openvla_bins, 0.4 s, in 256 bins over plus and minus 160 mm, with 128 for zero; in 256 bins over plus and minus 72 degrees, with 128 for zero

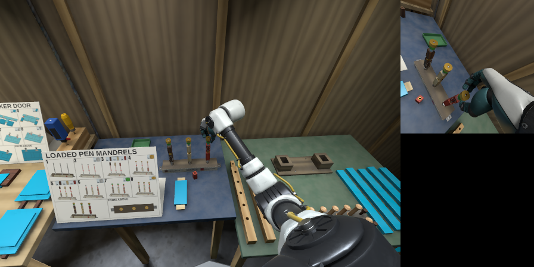R 37 18 807, -1 75 67, -55 -56 62, 27, tips 14 26 124, 24 68 125, 6 69 125, -10 41 62, -22 39 56. Base. Head -33 41. Camera 1557, 0 -75 -66

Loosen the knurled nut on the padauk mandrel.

128 128 128 128 185 179 73 128 128 128 128 128 128 129 128 128 128 128 129 128 128 129 128 128 128 128 128
